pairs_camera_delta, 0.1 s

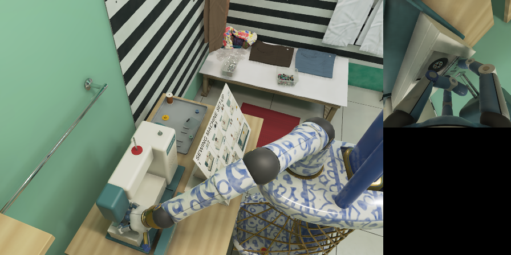R -226 343 1046, -58 32 75, -76 -54 -36, 44, tips 0 29 102, 22 21 145, -27 17 147. Base. Camera 1102, -1 -64 -77

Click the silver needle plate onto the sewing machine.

position x=+2 y=+2 z=+0 rotation rx=+0.0 ry=+0.1 rz=-0.1 grip=-1 thumb thumb_x=+0 thumb_y=+0 thumb_z=+0 index index_x=+0 index_y=-2 index_z=+0 middle middle_x=+1 middle_y=-1 middle_z=+0 | base forward=+0 left=+0 turn_left=+0.0
